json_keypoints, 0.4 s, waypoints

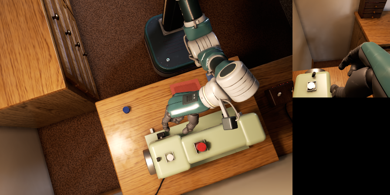R 560 -308 401, 48 -25 -84, -44 -90 1, 20, tips 15 22 124, 15 72 126, 6 43 74, -10 40 66, -22 39 60. Camera 552 -387 1120, -14 4 -99, 32 95 -1
{"arm": {"points": [502.8, -277.9, 501.5, 569.3, -289.8, 400.3, 551.6, -325.9, 400.9], "thumb": [15.1, 22.3, 124.3], "index": [15.3, 71.8, 125.8], "middle": [6.3, 43.1, 74.4], "ring": [-9.6, 39.8, 65.8], "little": [-21.6, 39.1, 60.0]}}

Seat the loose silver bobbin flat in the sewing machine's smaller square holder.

{"done": true}
